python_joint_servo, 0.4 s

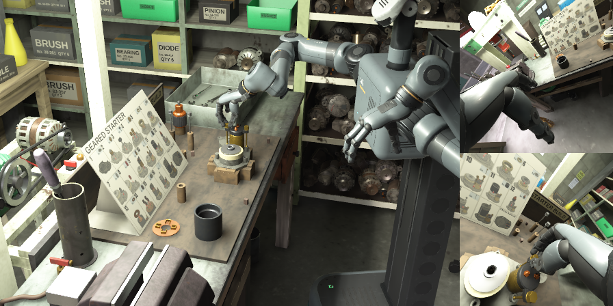R joints 65 66 -65 130 48 -103 109, 543 -170 963, 4 -3 -100, 81 -58 5, 6, tips 16 37 123, 25 59 125, 6 58 124, -14 43 56. L joints -40 65 101 139 114 -107 23, 248 422 1176, 0 1 -100, -100 0 0, 96, tips 17 13 122, 29 -106 123, 6 -107 125, -18 -107 121. Torso joints 590. Base. Camera 677 1584 1848, -7 -87 -49, -100 8 -1
right.servo_j([1.140, 1.147, -1.134, 2.261, 0.838, -1.789, 1.902])
right.gripper.move(0.006)
right.move_thumb(0.016, 0.037, 0.123)
right.move_index(0.025, 0.059, 0.125)
right.move_middle(0.006, 0.058, 0.124)
right.move_ring(-0.014, 0.043, 0.056)
left.servo_j([-0.694, 1.142, 1.756, 2.432, 1.985, -1.859, 0.401])
left.gripper.move(0.096)
left.move_thumb(0.017, 0.013, 0.122)
left.move_index(0.029, -0.106, 0.123)
left.move_middle(0.006, -0.107, 0.125)
left.move_ring(-0.018, -0.107, 0.121)
torso.move(0.590)
base.move(0.000, 0.000, 0.000)

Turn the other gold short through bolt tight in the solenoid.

right.servo_j([1.142, 1.146, -1.133, 2.257, 0.840, -1.791, 1.899])
right.gripper.move(0.008)
right.move_thumb(0.016, 0.035, 0.123)
right.move_index(0.025, 0.061, 0.125)
right.move_middle(0.006, 0.059, 0.124)
right.move_ring(-0.014, 0.042, 0.056)
